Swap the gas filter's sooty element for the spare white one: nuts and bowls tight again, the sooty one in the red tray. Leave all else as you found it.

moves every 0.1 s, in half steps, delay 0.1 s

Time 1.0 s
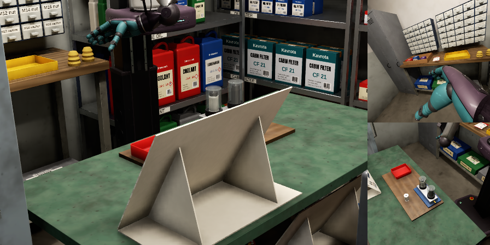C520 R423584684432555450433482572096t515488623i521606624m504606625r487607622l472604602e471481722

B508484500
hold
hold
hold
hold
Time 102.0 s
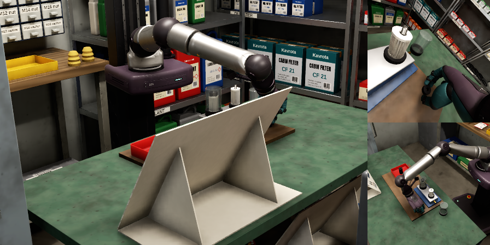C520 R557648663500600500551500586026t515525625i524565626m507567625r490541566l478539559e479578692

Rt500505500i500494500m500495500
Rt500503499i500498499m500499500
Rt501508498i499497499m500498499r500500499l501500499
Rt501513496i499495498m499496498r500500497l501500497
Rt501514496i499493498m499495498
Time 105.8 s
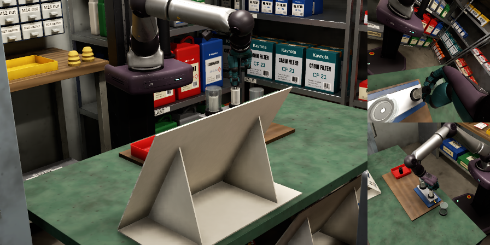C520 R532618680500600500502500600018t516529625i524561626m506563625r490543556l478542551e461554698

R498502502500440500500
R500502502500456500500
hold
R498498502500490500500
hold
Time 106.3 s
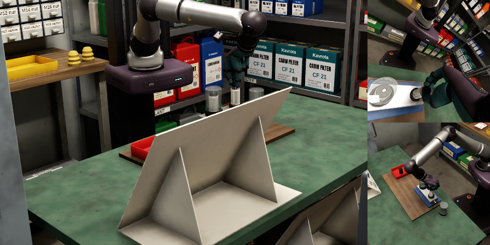C520 R532618681500600500471500596018t516529625i524561626m506563625r490543556l478542551e468557698

hold
hold
R498504502t501515496i498491497
R498508502500504500500m500493498
R498508502500520500500
R498504502500540500500m500493497
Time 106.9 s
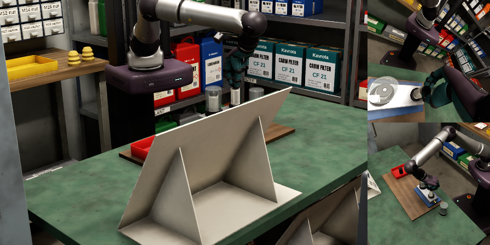C520 R532619681500600500472500596018t515529625i523561626m506563625r490543556l478542551e468557698

R498500502498564500500m500494497
R500500502500584500500e434478505
R500500502500606500500
R500500502500626500500
R500498502500638498500
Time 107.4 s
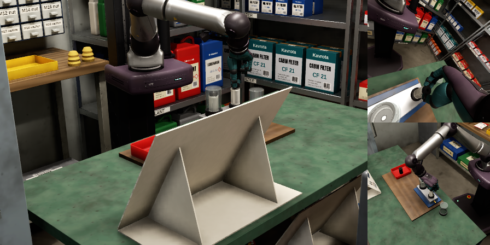C520 R532619681499600500525500597018t515529625i523561626m506563625r490543556l478542551e458553699

R500498500500644498500
R500500500500646498500
R500500500500646498500
R500500500498646500500
R498500500498642500500
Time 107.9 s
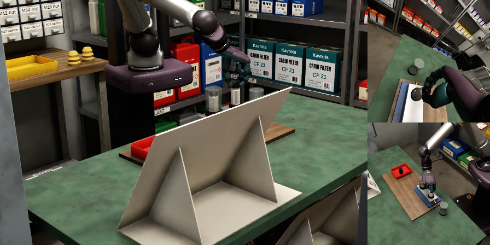C520 R533619681499600501596501529018t515529625i523561626m506563625r490543556l478542551e442536714

R498500500498626500500
R496500497496608497500
R496500497496594499500
R496500499498582500500
R498500500498574500500
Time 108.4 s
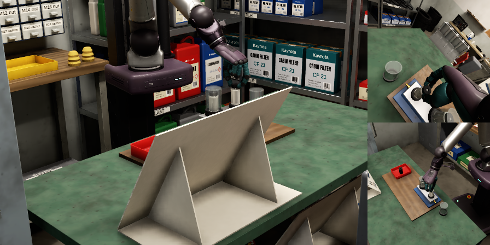C520 R533620681499600501586501448018t515529625i524561626m506563625r490543556l478542551e453519740

R496498499498566500500
R496498499498564500500
R496500499498564500500
R496500499500570502500
R496500499500578502500e559506537
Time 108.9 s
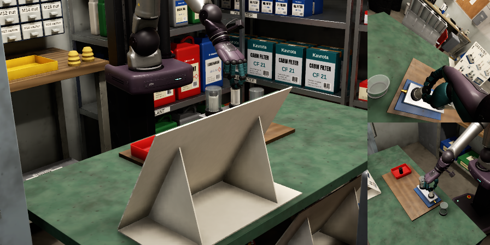C520 R533620681500600501552501414018t515529625i524561626m506563625r490543556l478542551e466516755

R496498499498584502500
R496498499498600502500
R496498499497620504500
R496500499497636504500
R494498499497642504500
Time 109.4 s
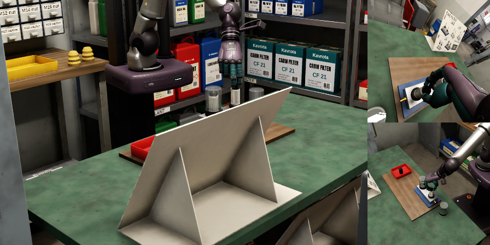C520 R533619680501600501484501401018t515529625i524561626m506563625r490543556l478542551e479518760

R494498499500644502500
R494498501500644502500
R496500501502646502500
R495500503502646502500
R497500504502644500500
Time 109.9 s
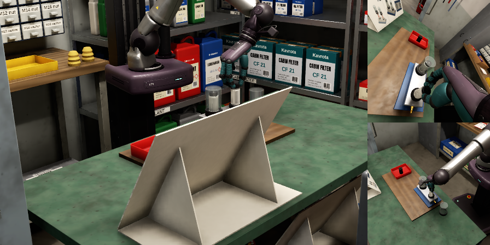C520 R533619680501600499407500463018t515528625i523560626m506562625r490543556l478542551e501530755

R497498504502642500500
R497498504502610500500
R498498502504566501500
hold
hold
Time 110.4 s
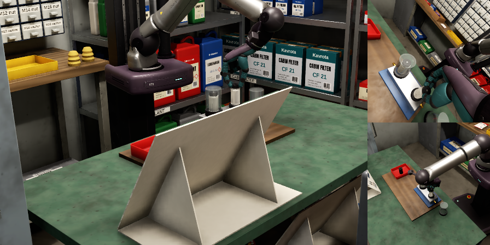C520 R532619680499600499408500540018t514528625i523560626m506563625r490543556l478542551e511543743

hold
hold
R500498502500504500500t502511497i499495498m500497499
R500498502500506500500t500503500i500499500m500499500
Rt500498500i500501500m500501500
R500498502500500498500t500496500i500503500m500503500
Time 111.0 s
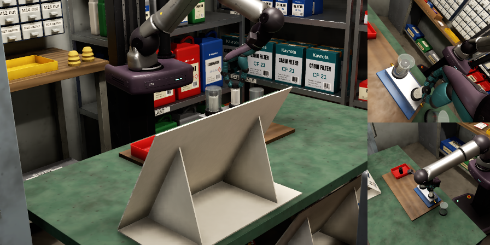C520 R532619680499600500410500543019t515528625i524561626m506563625r490543556l478542551e512544741

R498500502500484500500t500493499i500508499m500506499r500499501l500500501
R498500502500462500500i499511499m500509499r500498504l500498504
R498500502500426500500t500497500i500508500m500505500r500499503l500499503e483466538
R498498502500394500500i500503500r500499506l501498505
R498496502500372500500l501500503
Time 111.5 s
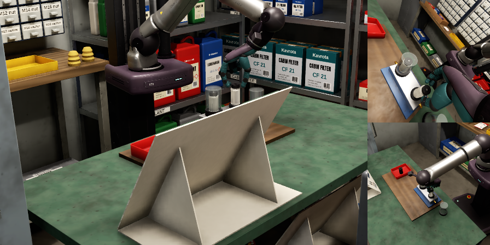C520 R533620680500600500404500526036t514521624i523572625m507572624r490541559l478540554e511542744

R498496502500364500500t501501500i500499500r500500504l500500503
R498496502500360500500i500499500r500500502l500500502
R498498502498360500500r500500502
R498498502498358500500l501500501
R498498502498358500500l501500501
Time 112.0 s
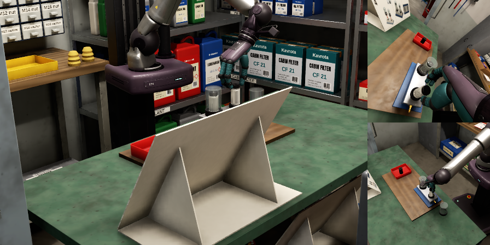C520 R533619680500600501422500438034t515522625i524572625m507572625r490541564l478540558e498527757

R497498504498358500500r500499501
R497498504498362500500
R497498504498380498500
R498498502498398498500
R498498502498412498500
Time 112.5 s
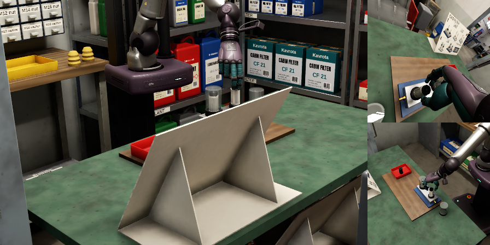C520 R533620681499600501509501400034t515522625i524571625m507572625r490540566l479540559e477518760

R496496499498420498500
R496496497498426498500
R496494497498432498500
R496496497498434498500e446504450
R496496497500432498500
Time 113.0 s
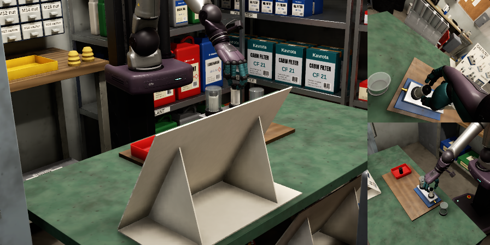C520 R533620681499600500562501422034t515522625i524571625m507572625r490540566l479540559e465516753

R498498500500426498500
R498496500500418498500e439524420
R498494500501410496500
R500494500501392496500
R498494500503376496500
